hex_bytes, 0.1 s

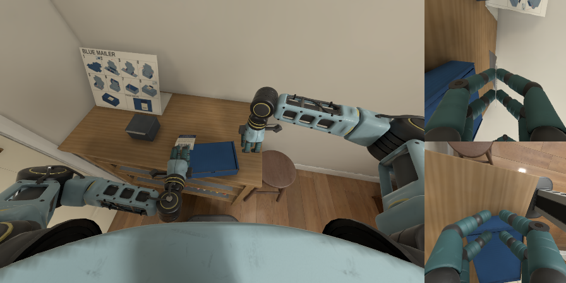R 146 502 286, 0 100 -8, 2 -8 -100, 10, tips 19 -13 131, 19 13 131, -19 13 131, -19 -13 131. L -115 488 266, 1 29 96, 0 -96 29, 0, tips 19 7 131, 19 -5 131, -19 -5 131, -19 7 131. Base. Head 0 58. Camera 1425, 0 85 53, 100 0 0

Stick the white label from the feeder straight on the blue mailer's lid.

800800800800800800E918008008008008008008008008008008008006FF7E87AA7FD82C7F6FFF800800800800800800800800800800800800800800800800800
